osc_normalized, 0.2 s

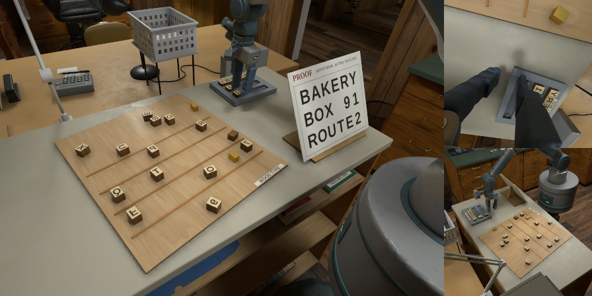R 666 -143 81, 8 -2 -100, 99 -14 9, 35. Base. Camera 140 490 514, 51 -55 -66, -72 -70 3

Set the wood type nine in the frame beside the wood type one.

[-0.163, 0.301, 0.000, -0.002, 0.018, 0.045, 0.23, 0.000, 0.000, 0.000]
